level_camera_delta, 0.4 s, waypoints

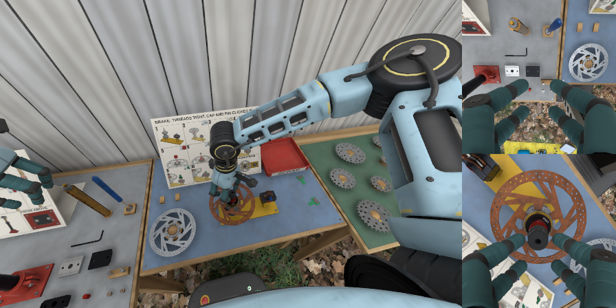R -12 473 256, 0 100 0, -51 0 -86, 30, tips 18 -23 131, 19 23 131, -19 23 131, -19 -23 131. L -409 304 157, 0 100 0, 98 0 21, 24, tips 19 20 131, 19 -20 131, -19 -20 131, -19 20 131. Base. Camera 1402, 0 76 66, 100 0 0

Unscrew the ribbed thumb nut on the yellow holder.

R500500500500502500488t500510500i500495500m500496500r500505500 L500500500500500500501t500500500i500500500m500500500r500500500 B500500500
